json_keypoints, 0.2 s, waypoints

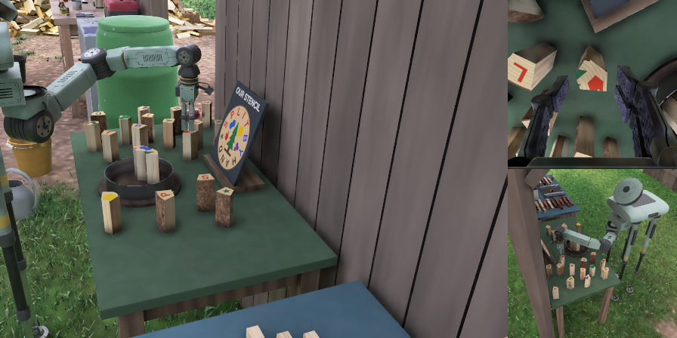R 752 -4 145, 0 0 -100, -49 -87 0, 59. Base. Camera 232 -1570 775, 40 80 -44, 90 -43 4
{"arm": {"points": [752.4, -4.2, 264.6, 771.4, 30.1, 144.5, 733.0, -38.4, 144.6]}, "base": [0.0, 0.0, 0.000]}

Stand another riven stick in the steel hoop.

{"arm": {"points": [751.9, -2.5, 239.0, 770.8, 31.8, 118.9, 732.4, -36.7, 119.0]}, "base": [-0.5, 0.1, 0.000]}
